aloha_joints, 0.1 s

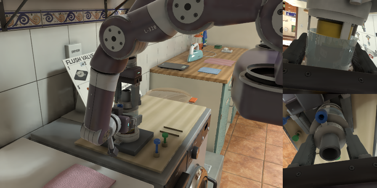R joints -23 48 24 72 -1 36 116, 490 -12 1019, 0 -1 -100, 100 -6 0, 59. L joints 1 86 15 66 -87 -75 13, 491 -16 956, 13 -96 -25, 99 13 0, 85. Torso joints 899. Base. Camera 86 666 1339, 43 -83 -35, -89 -46 2
[0.022, 1.501, 0.262, 1.157, -1.519, -1.300, 0.232, 0.90, -0.394, 0.840, 0.423, 1.258, -0.015, 0.626, 2.033, 0.62, 0.899, 0.000, 0.000, 0.000]

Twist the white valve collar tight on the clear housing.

[0.020, 1.507, 0.260, 1.150, -1.521, -1.296, 0.229, 0.80, -0.393, 0.842, 0.423, 1.257, -0.012, 0.627, 2.073, 0.52, 0.899, 0.000, 0.000, 0.000]
